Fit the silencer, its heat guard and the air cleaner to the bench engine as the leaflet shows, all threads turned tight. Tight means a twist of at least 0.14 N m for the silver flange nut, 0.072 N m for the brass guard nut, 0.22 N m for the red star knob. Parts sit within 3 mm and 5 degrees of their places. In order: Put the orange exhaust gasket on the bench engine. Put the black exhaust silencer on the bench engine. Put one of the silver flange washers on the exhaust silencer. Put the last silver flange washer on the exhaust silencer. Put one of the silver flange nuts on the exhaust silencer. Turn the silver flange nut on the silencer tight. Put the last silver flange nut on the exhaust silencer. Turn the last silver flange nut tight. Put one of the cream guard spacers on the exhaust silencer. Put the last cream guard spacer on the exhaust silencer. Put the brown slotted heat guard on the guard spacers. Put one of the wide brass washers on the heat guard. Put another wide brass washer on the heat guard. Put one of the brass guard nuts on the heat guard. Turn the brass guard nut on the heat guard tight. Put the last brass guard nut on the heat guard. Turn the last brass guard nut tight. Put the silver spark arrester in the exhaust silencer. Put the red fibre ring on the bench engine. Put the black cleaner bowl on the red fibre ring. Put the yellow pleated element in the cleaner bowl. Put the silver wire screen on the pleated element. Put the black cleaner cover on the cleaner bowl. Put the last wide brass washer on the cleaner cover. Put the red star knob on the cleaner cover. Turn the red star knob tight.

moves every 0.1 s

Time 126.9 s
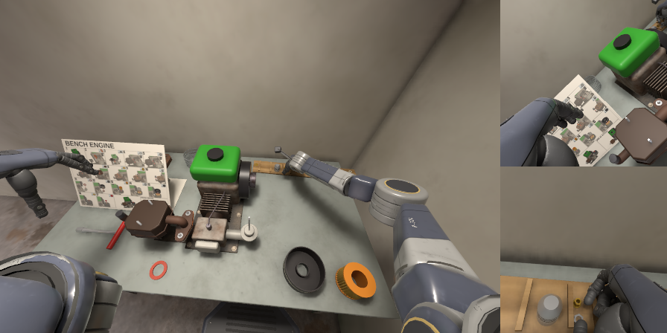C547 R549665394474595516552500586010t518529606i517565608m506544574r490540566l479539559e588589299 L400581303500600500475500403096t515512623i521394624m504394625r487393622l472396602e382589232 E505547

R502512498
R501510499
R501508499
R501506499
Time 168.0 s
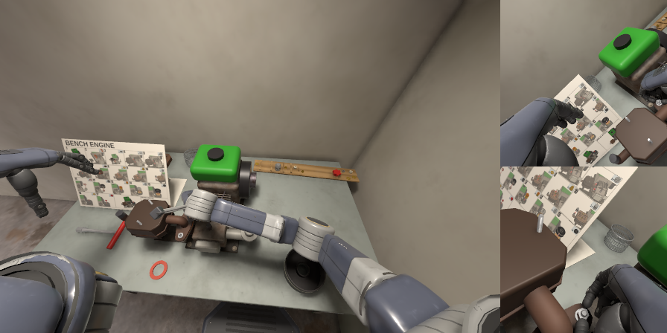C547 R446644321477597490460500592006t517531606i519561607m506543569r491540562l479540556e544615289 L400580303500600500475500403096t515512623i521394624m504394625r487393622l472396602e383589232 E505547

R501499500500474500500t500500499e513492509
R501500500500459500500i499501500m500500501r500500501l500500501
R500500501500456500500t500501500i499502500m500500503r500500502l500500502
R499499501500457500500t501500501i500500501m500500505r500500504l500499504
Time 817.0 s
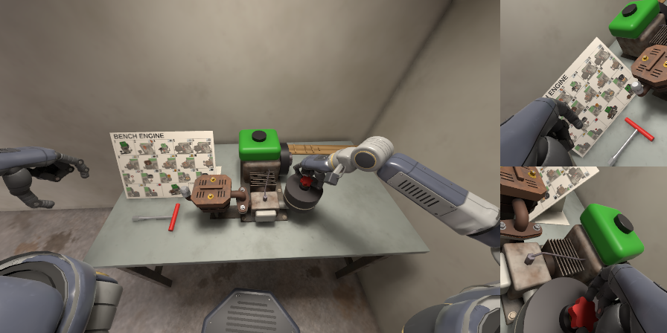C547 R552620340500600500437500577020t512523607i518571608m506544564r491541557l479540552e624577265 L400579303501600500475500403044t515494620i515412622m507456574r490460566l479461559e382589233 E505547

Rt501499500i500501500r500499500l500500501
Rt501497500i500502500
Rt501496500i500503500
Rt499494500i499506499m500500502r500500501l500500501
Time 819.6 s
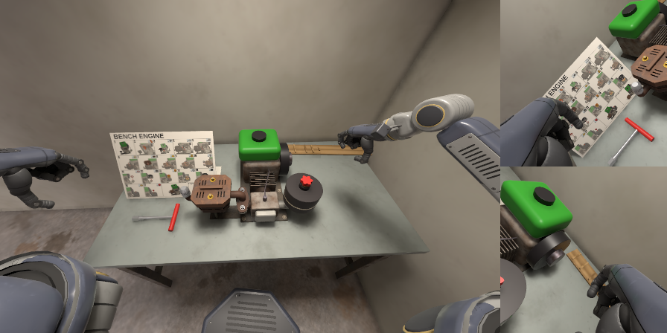C547 R584597350499600499465500594030t516516607i516578607m506544574r490540566l478539560e627566259 L400579303501600500475500403044t515494620i515412622m507456574r490460566l479461559e382589233 E505547

hold
hold
hold
hold
R499499500
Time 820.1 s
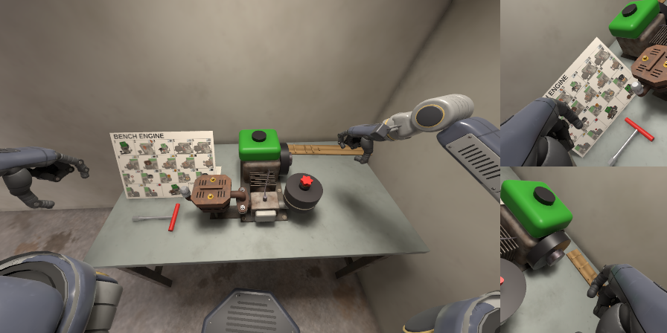C547 R584597350499600499465500594030t516516607i516578607m506544574r490540566l478539560e628566259 L400579303501600500475500403044t515494620i515412622m507456574r490460566l479461559e382589233 E505547

hold
R500499499
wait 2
Ri499501501
Rt501497506i499505508
Rt502489514i498515516
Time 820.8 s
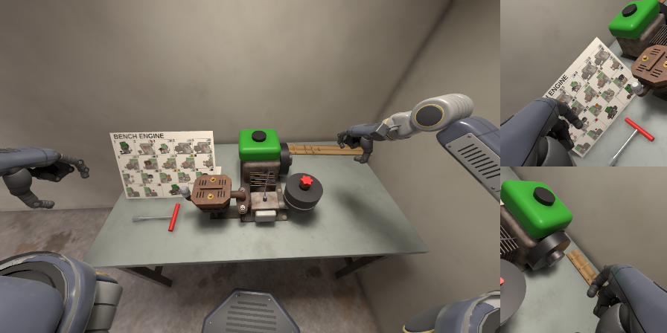C547 R584597351499600499465500594033t516515610i515581613m506544574r490540566l478539560e627566259 L400579303501600500475500403044t515494620i515412622m507456574r490460566l479461559e382589233 E505547

Rt500479516i499523515
Rt497476510i501518508
Rt500483503i501511501
Rt499493500
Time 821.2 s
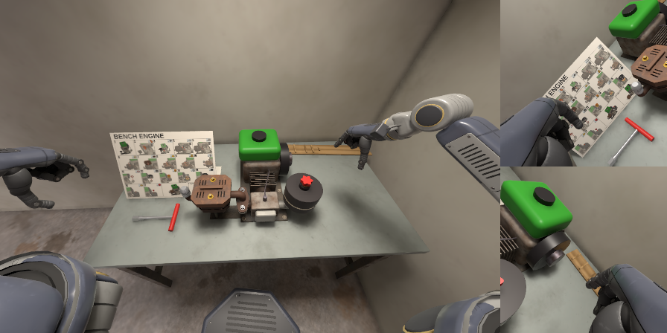C547 R584597351499600499465500594069t516490624i515603625m506544574r490540566l478539560e627566259 L400579303501600500475500403044t515494620i515412622m507456574r490460566l479461559e382589233 E505547

Rt500497499
hold
hold
Ri500501500
B502498502
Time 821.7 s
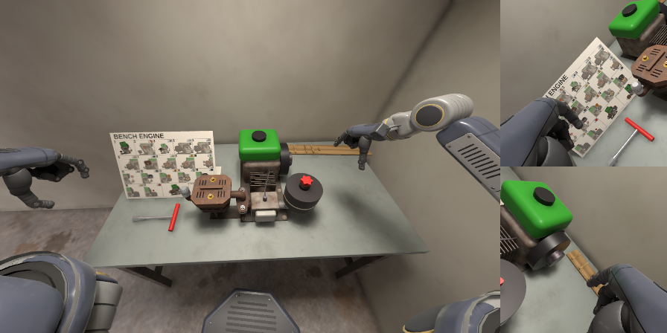C547 R584597351499600499465500594072t515488623i515605624m506544574r490540566l478539560e627566259 L400579303501600500475500403044t515494620i515412622m507456574r490460566l479461559e382589233 E505547

B507492508
B515484517
B523475527
B530468535
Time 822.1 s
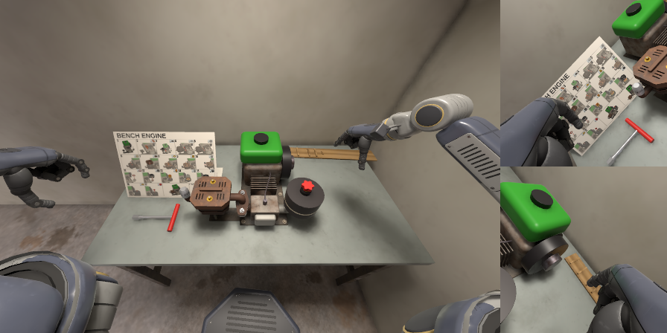C547 R585597351500600500465500594072t515488623i515606624m506544574r490540566l478539560e629566260 L400580304501600500475500403044t515494620i515412622m507456574r490460566l479461559e383589235 E505547

B536462541
B541458545
B543456548
B544455550
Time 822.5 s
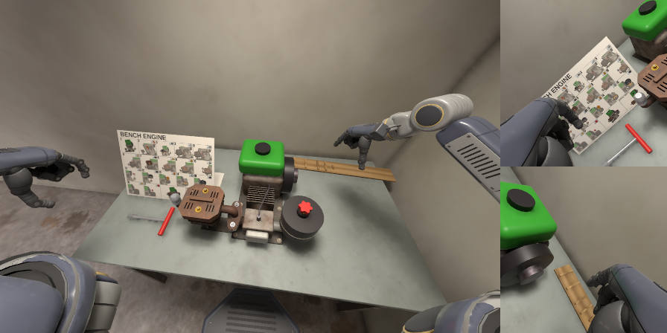C547 R584597351499600499465500594072t515488623i515606624m506544574r490540566l478539560e627566260 L400579303501600500475500403044t515494620i515412622m507456574r490460566l479461559e381589234 E505547

B542456549
B539459545
B535464539
B529470533
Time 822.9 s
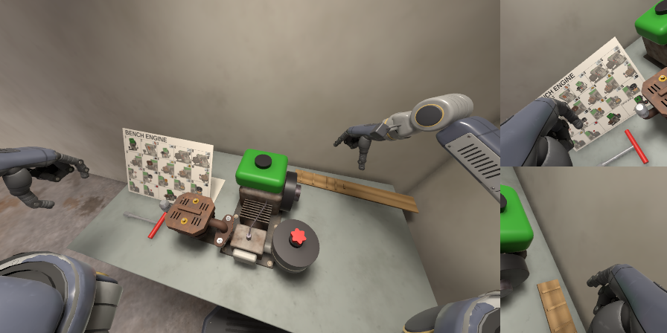C547 R584598350499600499465500594072t515488623i515606624m506544574r490540566l478539560e628566262 L400579303500600499475500403044t515494620i515412622m507456574r490460566l479461559e383589233 E505547

B522477526
B514485517
B506494507
hold
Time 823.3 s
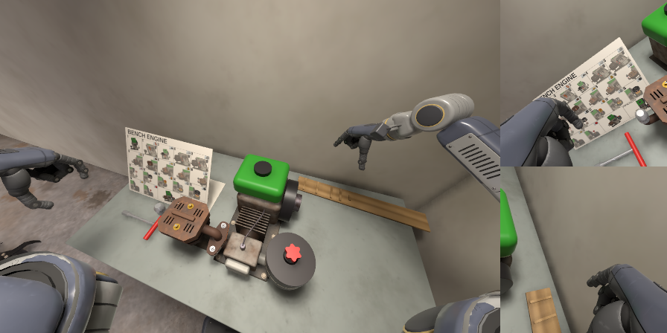C547 R584598350499600499465501594072t515488623i515606624m506544574r490540566l478539560e626566258 L399579303500600499475499403044t515494620i515412622m507456574r490460566l479461559e381589232 E505547

hold
hold
hold
hold
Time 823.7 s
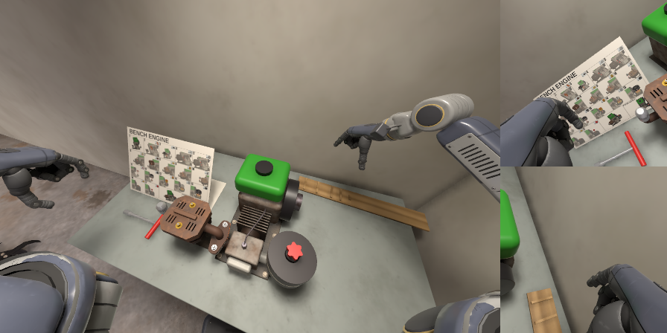C547 R584597351500600500465500594072t515488623i515606624m506544574r490540566l478539560e628566260 L400580303501600500475500403044t515494620i515412622m507456574r490460566l479461559e382589234 E505547

hold
hold
hold
R512504499500502500500t500505502i500498501
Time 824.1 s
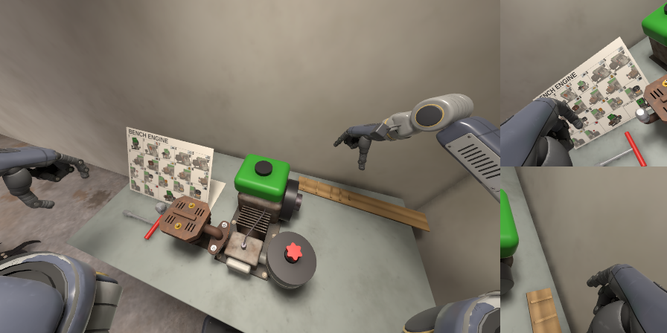C547 R584597351499600499465500594072t515488623i515606624m506544574r490540566l478539560e628566259 L400579303501600500475500403044t515494620i515412622m507456574r490460566l479461559e382589233 E505547

R525511500500505501500t500510503i500493502m500500499r500500499l501501499
R535520501500508502500t500503501i500497501m500500501r500500501l501500500
R539526501499511503500e502514487
R540530500499513503500i500501500m500500501r500500501e502513485
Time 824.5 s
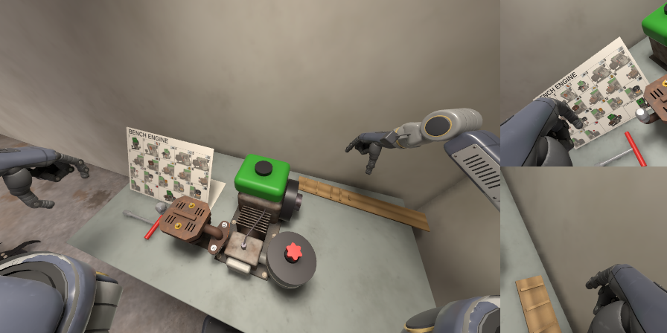C547 R598606351496600499476501597065t515493625i515602625m506544575r490540566l479539559e628571254 L400579303501600500475500403044t515494620i515412622m507456574r490460566l479461559e382589233 E505547

R539531500500514503500
R538533501500514503500
R536535501500515503500
R534537500501515503500e497518492
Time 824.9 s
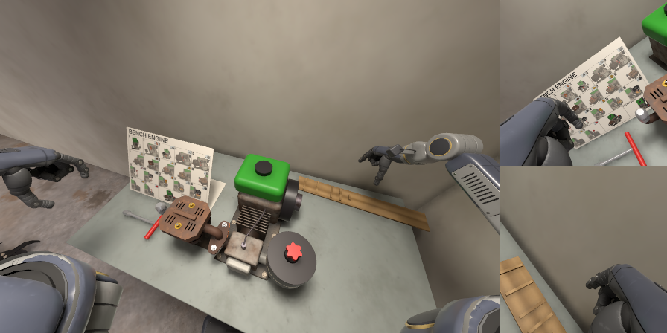C547 R614621352491600499498500600066t515492624i515602625m506544575r490540566l479539560e628580249 L400579303501600500475500403044t515494620i515412622m507456574r490460566l479461559e382589233 E505547

R532539500501515503500e496518493
R529540500501515503500e495519496 L500500499
R525542500501514503500e494520498
R520543499501512503500e493520500
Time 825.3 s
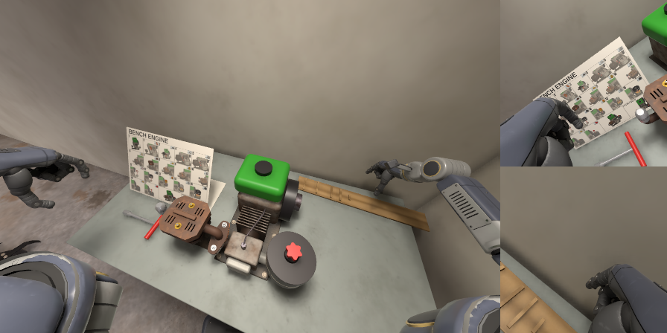C547 R627639352486599503521500598066t515492624i515602625m506544575r490540566l479539560e626588247 L400579303501600500475500403044t515494620i515412622m507456574r490460566l479461559e382589233 E505547

R515542499501511502500
R509535499501508501500
R504526499501505501500
R501514500500503500500
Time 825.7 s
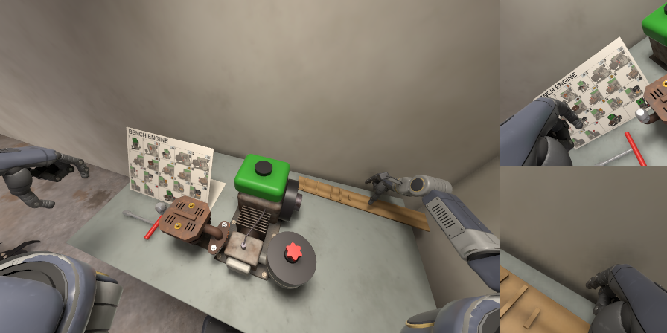C547 R632654352484598506532500595066t515492624i515602625m506544575r490540566l479539560e622596247 L400579303501600500475500403044t515494620i515412622m507456574r490460566l479461559e382589233 E505547

hold
R500499499
hold
hold
hold
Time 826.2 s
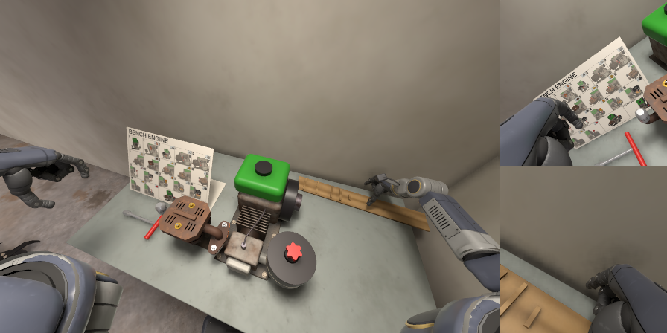C547 R632656352484599506534500594066t515492624i515602625m506544575r490540566l479539560e622596248 L400580303501600500475500403044t515494620i515412622m507456574r490460566l479461559e382589233 E505547

R499503494501501500500
R498508489501503500500
R497512488500504500500
R497514490500503500500e498505493
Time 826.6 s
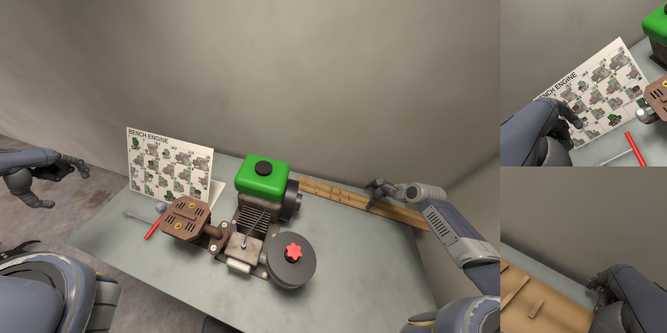C547 R632659350484598507536499593066t515492624i515602625m506544575r490540566l479539560e621599244 L400580303501600500475500403044t515494620i515412622m507456574r490460566l479461559e382589233 E505547

R498514494
R500513497500501500500
R500511499
R499508500
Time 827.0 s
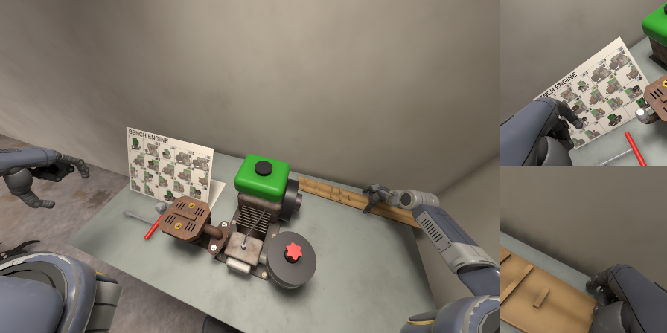C547 R631666348484598507539499592066t515492624i515602625m506544575r490540566l479539560e620601243 L400580303501600500475500403044t515494620i515412622m507456574r490460566l479461559e382589233 E505547

R500504499
R501501499
hold
Rt500505500i500496500
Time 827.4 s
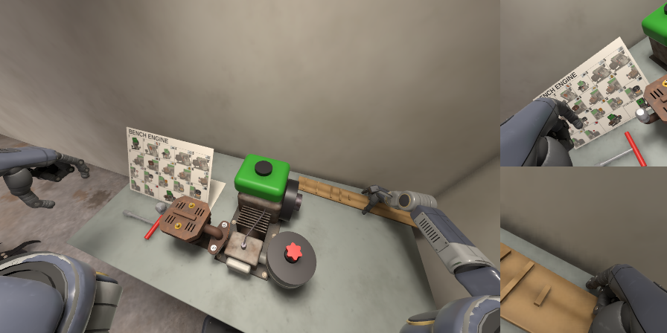C547 R631667348484598507539499592066t515492624i515602625m506544575r490540566l479539560e620602243 L400580303501600500475500403044t515494620i515412622m507456574r490460566l479461559e382589233 E505547

Rt500512500i500488500
Rt500506501i500495501m500500499r500500499
Rt500501500i500499500r500499500
Rt500506501i500494501r500500499
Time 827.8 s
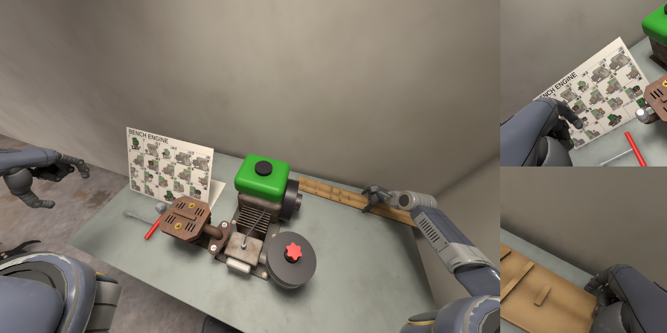C547 R631667348484598507539499592056t515498625i515595626m506544574r490540566l479539560e620602243 L400580303501600500475500403044t515494620i515412622m507456574r490460566l479461559e382589233 E505547

Rt500515501i501485501m500500497r500500497l500500498
Rt500523500i501478500
Rt501522500m500500497r500500497l501500497
Ri501479500m500500497r500500497l501501497
Rm500500497
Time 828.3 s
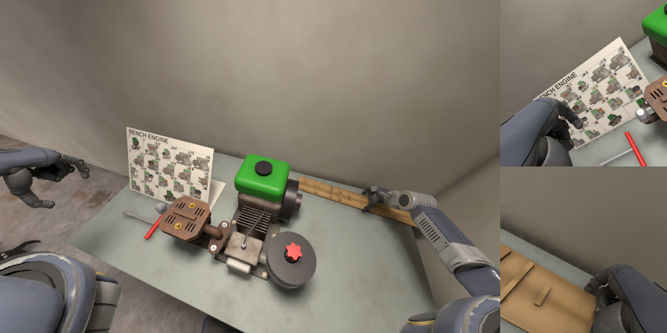C547 R631667348484598507539499592053t515500625i515593626m506544570r490540562l479539556e620602243 L400580303501600500475500403044t515494620i515412622m507456574r490460566l479461559e382589233 E505547

Rm500500497r500500497l500500498
Rm500500497r500500497l500500498
hold
R499499499m500500497r500501497l500501498
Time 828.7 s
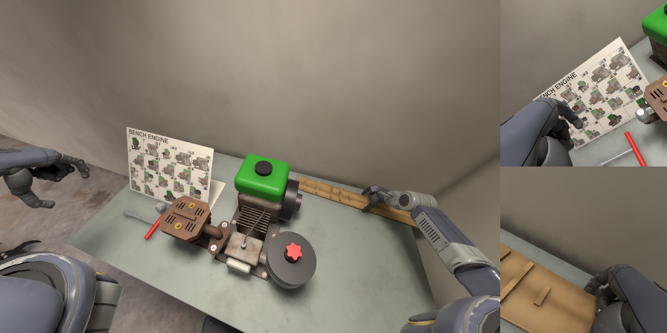C547 R631667348484598507539499592054t515500625i515593626m506544567r490540559l479539554e620602243 L400580303501600500475500403044t515494620i515412622m507456574r490460566l479461559e382589233 E505547

R496499501
R491500503m500500497l500501498
R486500506500499500500
R482500508m500501498r499501499l500501499
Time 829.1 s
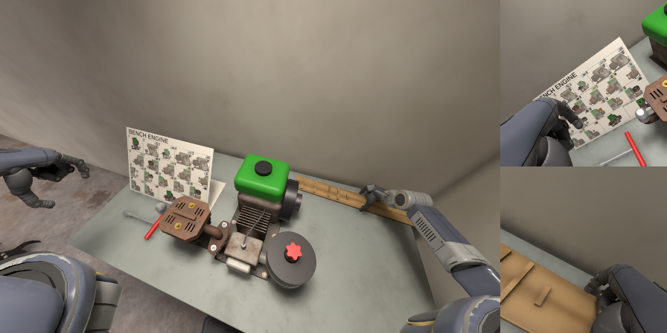C547 R628667349484599507538499592054t515500625i515593626m506544563r490541557l478540552e619602244 L400580303501600500475500403044t515494620i515412622m507456574r490460566l479461559e382589234 E505547

R477499511500498500500
R473499512e498500512
R468500514500498500500r500502499l500501500e497500515
R465500516500498500500e495502518
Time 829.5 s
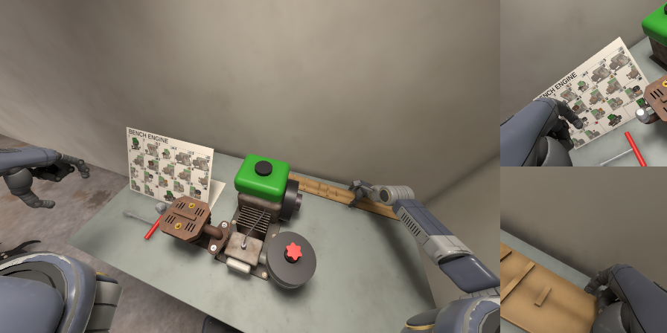C547 R616667355484599507536499593054t515500625i514593626m506545562r490542556l478541551e618603249 L400580303501600500475500403044t515494620i515412622m507456574r490460566l479461559e382589233 E505547

R463500517500498501500e493503520
R463499517500498501500e492503520
R467499516500498500500e492503519
R472500513e493502517
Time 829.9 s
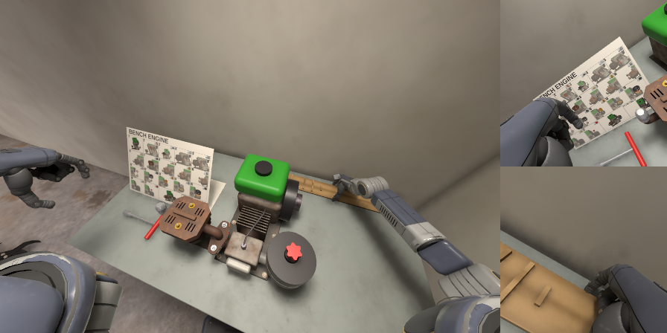C547 R600667362484598506533500594054t515500625i514593625m506545562r490543556l478542551e615604258 L400580303501600500475500403044t515494620i515412622m507456574r490460566l479461559e382589233 E505547

R477499511501499500500
R481499509501498500500
R486500506
R490500504t500516501i501485501
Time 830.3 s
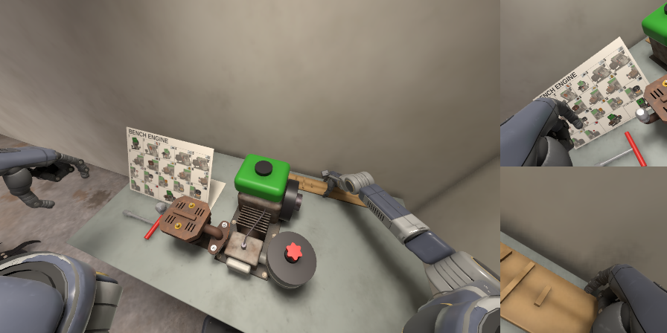C547 R592667367484598506532499595054t515500625i514593626m506545562r490543556l478542551e612605263 L400579303501600500475500403044t515494620i515412622m507456574r490460566l479461559e382589233 E505547

Rt500505501i500495501
R499500500t500499500i500501500
R500500499t500498500i500502500
Rt500497500i500503500
Rt500496500i500504500
Rt500494499i500506499m500499505r500498504l501498503
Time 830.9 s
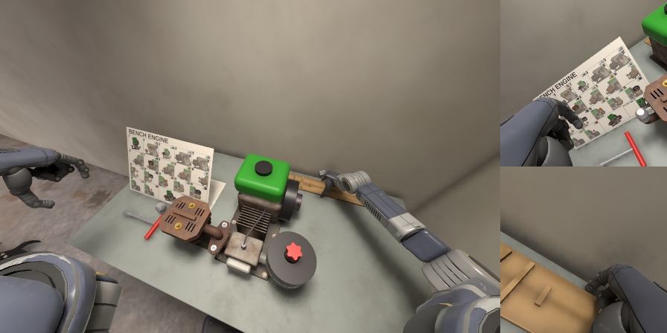C547 R590667367484598506532499595059t515497625i514597625m506545562r490543556l478542551e612605264 L400580303501600500475500403044t515494620i515412622m507456574r490460566l479461559e382589233 E505547

Ri501505499m500499506l500499503
Rm500501507r500498507l500499504
Rm500500506r500500504l500499502
Rm500500505r500500502l501498504
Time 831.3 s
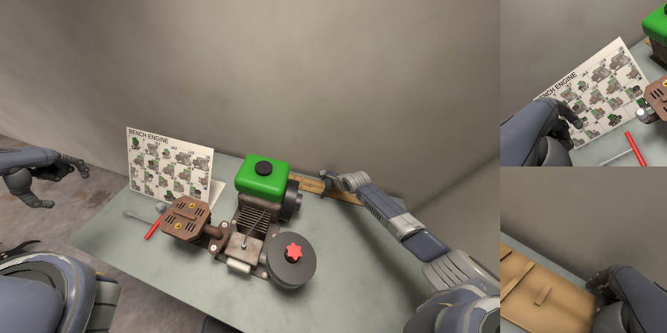C547 R590667367484598506532499595067t515491624i515602625m506545569r490541561l478541555e612605264 L400580303501600500475500403044t515494620i515412622m507456574r490460566l479461559e382589233 E505547

Rm500499504r500500502l501499504
Rr500500502
Rr500500502
Rr500500502
Rl500500501
Rr500499501
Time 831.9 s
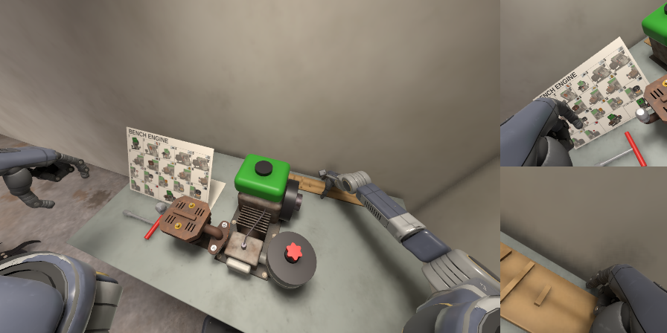C547 R590667367484598506532499595067t515491624i515602625m506544574r490541565l479539559e612605264 L400580303501600500475500403044t515494620i515412622m507456574r490460566l479461559e382589233 E505547

hold
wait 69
R500485499
R501470499500499500500
R501459497500498499500e512481501
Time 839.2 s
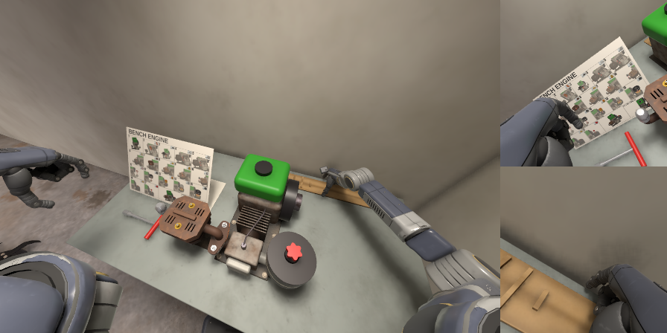C547 R591661367484598506531499595067t515491624i515602625m506544574r490540566l478539560e613603263 L400580303501600500475500403044t515494620i515412622m507456574r490460566l479461559e382589233 E505547

R501453494499497499500e515476500
R502450491499496499500e514477499
R504450488499496499500e514478494
R505452484499496498500e514477491
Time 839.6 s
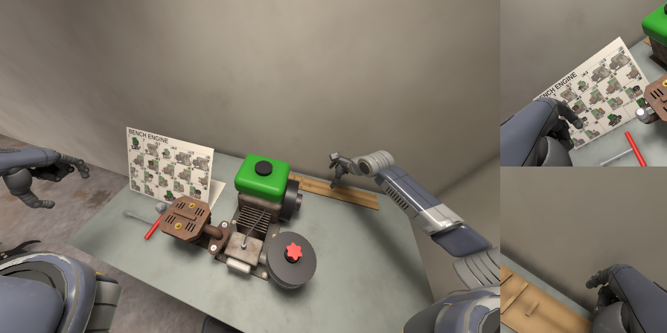C547 R592639364485599504526500597067t515491624i515602625m506544574r490540566l478539560e620593262 L400580303501600500475500403044t515494620i515412622m507456574r490460566l479461559e382589233 E505547

R506454480499495498500e514478487
R507455476499495498500e513479485
R508456473499495498500e512479483
R509459471499494498500e511480480
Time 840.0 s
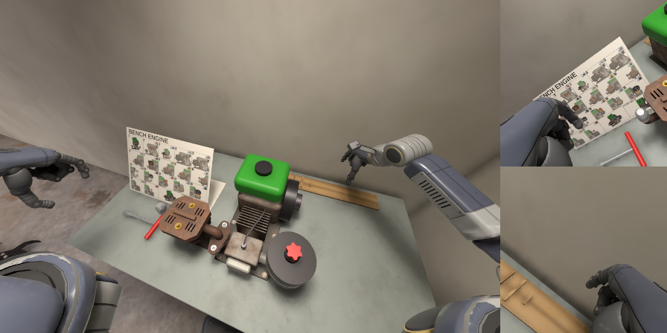C547 R595619354489599502519500598067t515491624i515602625m506544574r490540566l478539560e626583255 L400580303501600500475500403044t515494620i515412622m507456574r490460566l479461559e382589233 E505547

R510461469500494498500e510482476
R511463467500495498500e508484475
R511464464499495498500e507485472
R512466463499494498500e505486471
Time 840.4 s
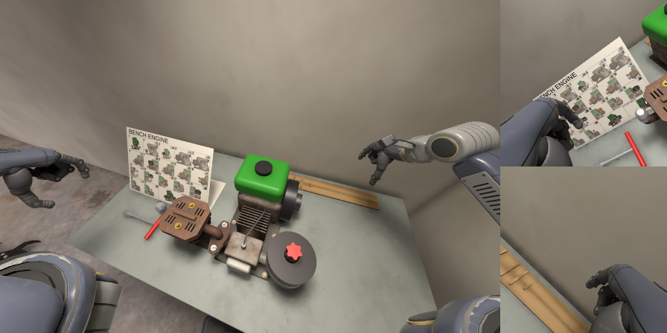C547 R599602339492600501511499599067t515491624i515602625m506544574r490540566l478539560e630576243 L400580303501600500475500403044t515494620i515412622m507456574r490460566l479461559e382589233 E505547

R512469462499494498500e503489470
R512471460499495498500e501491469
R513473458499495498500e499493468
R514475457500495499500e496495466
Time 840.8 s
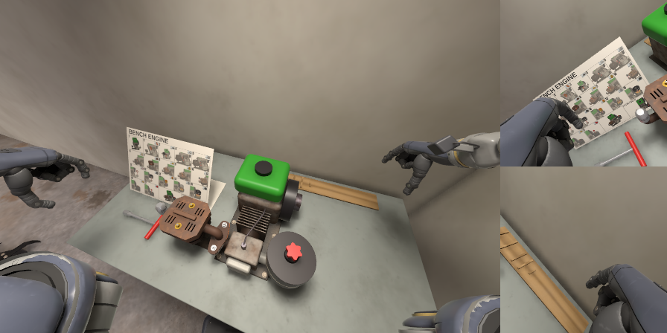C547 R604591324495600500503500600067t515491624i515602625m506544574r490540566l478539560e630572229 L400580303501600500475500403044t515494620i515412622m507456574r490460566l479461559e382589234 E505547

R514477456500495499500e494498466
R514479455499495498500e493506473
R514482455499495498500e493518479
R515486455500496499500e491524484
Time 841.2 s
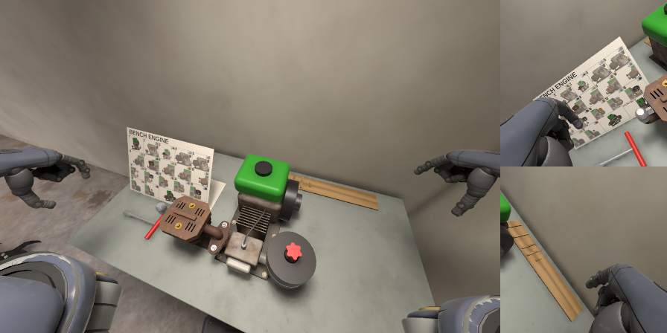C547 R611580302499600500495500600067t515491624i515602625m506544574r490540566l478539560e627575216 L400580304501600500475500403044t515494620i515412622m507456574r490460566l479461559e382589234 E505547

R515491457500497499500e490520483
R512499465499498500500e490514482
R508506475499498500500e490512483
R504505488
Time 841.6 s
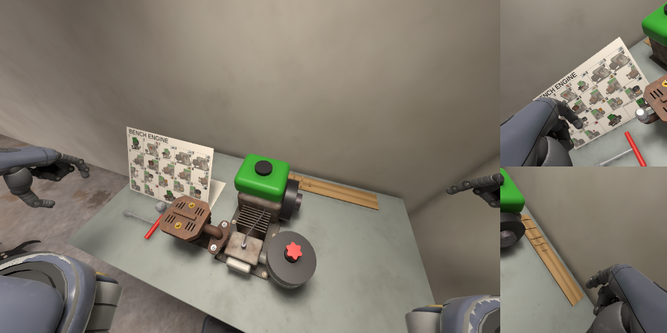C547 R616579287500600500490500600067t515491624i515602625m506544574r490540566l478539560e622583208 L400579304501600500475500403044t515494620i515412622m507456574r490460566l479461559e382589234 E505547

R501502497
hold
R500500500
hold
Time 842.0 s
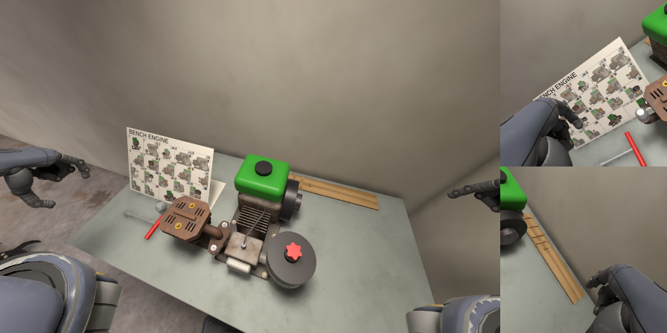C547 R616580286500600500490500600067t515491624i515602625m506544574r490540566l478539560e622583207 L400580304501600500475500403044t515494620i515412622m507456574r490460566l479461559e382589234 E505547

hold
hold
hold
hold
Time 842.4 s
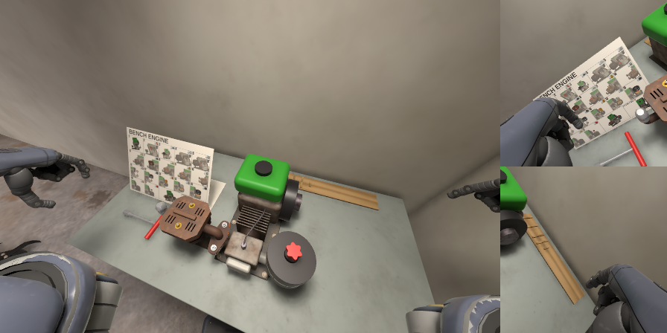C547 R616580286500600500490500600067t515491624i515602625m506544574r490540566l478539560e622583208 L400580304501600500475500403044t515494620i515412622m507456574r490460566l479461559e382589234 E505547

hold
hold
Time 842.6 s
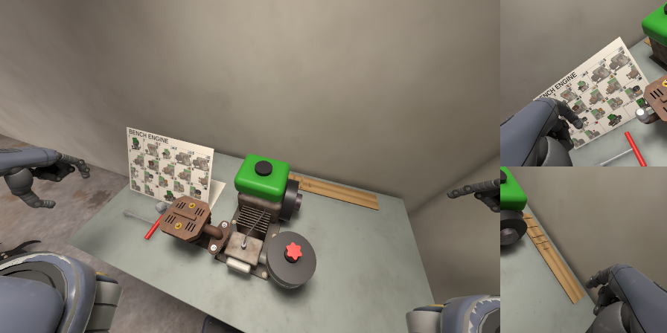C547 R616580286500600500490500600067t515491624i515602625m506544574r490540566l478539560e622583207 L400580304501600500475500403044t515494620i515412622m507456574r490460566l479461559e382589234 E505547

hold
hold
hold
hold
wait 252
done
